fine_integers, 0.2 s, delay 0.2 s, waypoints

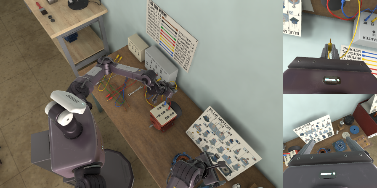R 612 -283 541, 68 0 -73, 0 -100 0, 110. L 635 248 332, 73 16 -66, -33 94 -13, 11. Base. Camera 251 -364 1520, 13 47 -87, 96 -26 0
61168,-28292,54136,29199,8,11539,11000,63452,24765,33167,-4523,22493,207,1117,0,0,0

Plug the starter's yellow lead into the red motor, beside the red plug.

61168,-28292,54136,29201,16,11529,11000,62574,17749,28167,-3216,22293,1265,46,-12,5,6
